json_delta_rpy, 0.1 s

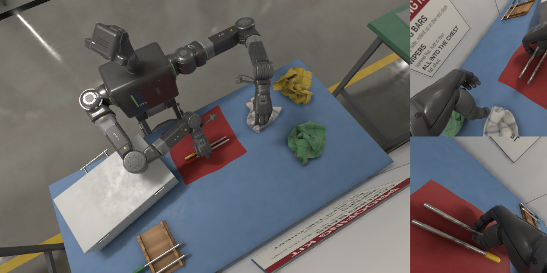R 378 133 888, 1 -1 -100, 100 -4 1, 4, tips 14 34 124, 24 52 126, 6 54 125, -10 43 56, -22 41 51. L 383 402 1042, 0 -1 -100, -91 42 0, 60, tips 15 -9 124, 21 -84 126, 4 -85 125, -12 -85 122, -27 -83 111. Base. Camera 741 12 2019, -36 13 -92, 47 88 -6

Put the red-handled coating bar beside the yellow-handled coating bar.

{"right": {"position": {"x": -0.9, "y": 0.0, "z": -4.3}, "grip": 0.00}}
